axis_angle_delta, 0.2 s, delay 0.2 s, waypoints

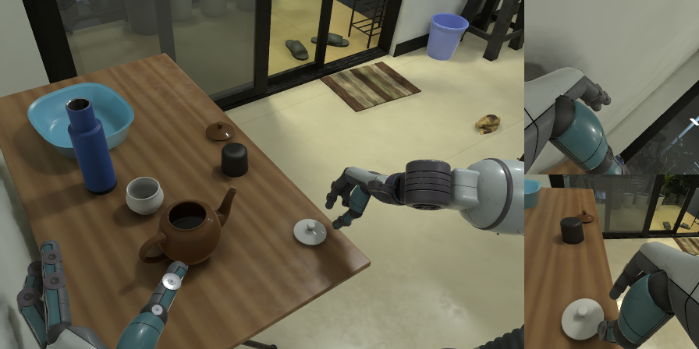R 401 -290 769, 41 16 -90, 35 -94 0, 23, tips 21 28 153, 22 88 155, 9 54 93. L 666 162 1104, 24 -97 1, -94 -24 -26, 119, tips 21 13 152, 30 -130 154, 6 -130 154. Camera 454 429 1549, 12 -71 -69, -98 -20 4

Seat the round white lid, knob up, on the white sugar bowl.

right position: 0.8 0.4 -0.2; rotation: 0.62 -0.69 -0.37 0.8; gripper: 2.1; thumb: 0.0 0.2 0.0; index: 0.0 -0.2 0.0; middle: 0.0 0.0 0.0
left position: 0.0 0.0 0.1
